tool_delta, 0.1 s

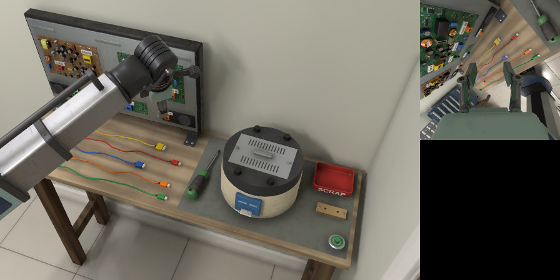R -137 736 812, -10 92 39, 37 40 -84, 54. Base. Camera 986, 0 73 68, 100 0 0

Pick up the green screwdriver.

R506553527528506559500 B500500500
